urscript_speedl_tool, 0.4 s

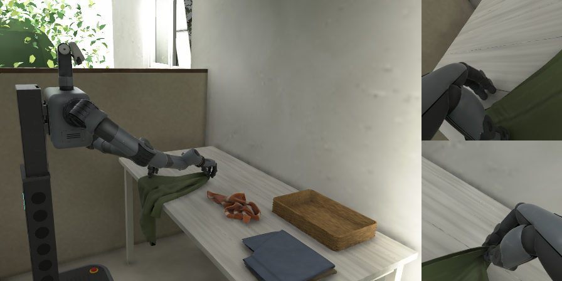R 19 698 1818, 12 93 34, 77 -31 55, 0, tips 15 38 124, 24 51 125, 6 53 125, -13 47 121. L -310 728 1868, 0 100 -1, -21 -1 -98, 59, tips 17 -9 124, 27 -85 125, 6 -85 125, -16 -85 121. Base. Camera 1548, 1 27 96, 100 -4 0

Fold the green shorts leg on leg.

speedl(in_tool([0.000, 0.000, 0.000, 0.00, 0.00, 0.00]), a=5) # right
rq_move(254) # right
set_thumb([0.000, 0.000, 0.000]) # right
set_index([0.000, 0.000, 0.000]) # right
set_middle([0.000, 0.000, 0.000]) # right
set_ring([0.000, 0.000, 0.000]) # right
speedl(in_tool([0.000, 0.000, 0.016, 0.00, 0.00, 0.00]), a=5) # left
rq_move(97) # left
set_thumb([0.000, 0.000, 0.000]) # left
set_index([0.000, 0.000, 0.000]) # left
set_middle([0.000, 0.000, 0.000]) # left
set_ring([0.000, 0.000, 0.000]) # left
set_base([0.000, 0.000, 0.000])
